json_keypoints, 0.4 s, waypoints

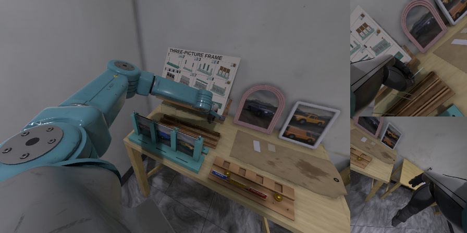R 396 -334 283, 0 0 -100, 100 0 0, 96, tips 15 -12 123, 21 106 124, 4 106 125. L 595 366 137, 9 3 -100, -94 -33 -10, 0, tips 17 -42 123, 22 -54 124, 5 -54 122. Base. Head 51 39. Camera 119 66 605, 49 60 -63, 77 -64 0
{"right": {"points": [395.8, -333.8, 402.9, 337.7, -333.9, 282.9, 453.7, -333.8, 282.9], "thumb": [15.1, -12.0, 123.1], "index": [21.2, 105.6, 124.2], "middle": [4.1, 106.3, 125.3]}, "left": {"points": [583.4, 362.4, 256.5, 585.2, 363.1, 136.1, 604.0, 369.7, 138.1], "thumb": [16.9, -41.7, 122.6], "index": [22.4, -54.4, 123.6], "middle": [5.2, -53.9, 122.3]}, "base": [0.0, 0.0, 0.000], "head": [0.883, 0.688]}

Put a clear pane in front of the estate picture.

{"right": {"points": [395.5, -333.8, 402.8, 337.5, -333.8, 282.8, 453.5, -333.8, 282.7], "thumb": [15.0, -12.0, 123.1], "middle": [4.0, 106.3, 125.3]}, "left": {"points": [589.3, 364.3, 297.7, 585.0, 362.7, 177.4, 603.9, 369.2, 178.3], "thumb": [18.3, -54.2, 117.4], "index": [21.0, -47.2, 120.6], "middle": [5.1, -47.3, 118.5]}, "base": [-0.1, 0.0, 0.000]}
